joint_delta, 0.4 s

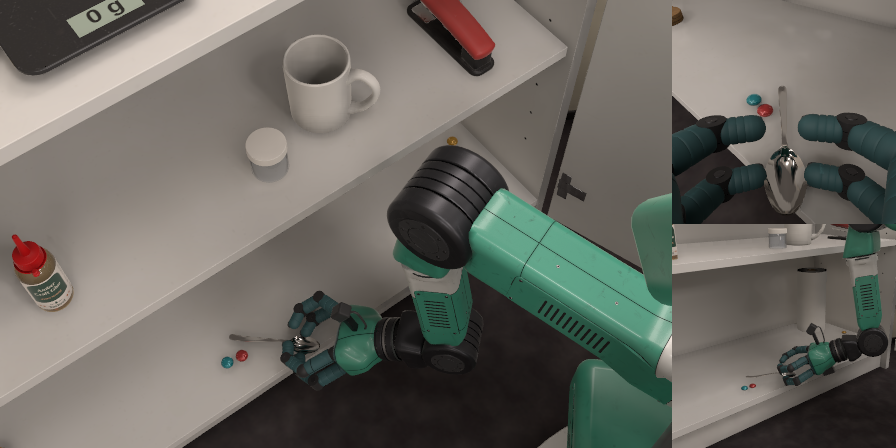R joints -65 75 117 -22 -77 85, 224 554 142, 4 91 -40, 100 -4 0, 19, tips 18 -18 129, 18 16 129, -18 21 130, -18 -20 130. Torso joints 191. Camera -289 336 1359, 50 13 -85, 17 -98 -5

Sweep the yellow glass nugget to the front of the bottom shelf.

R537517542574401501500t500499500i500500500m500497498r500504498
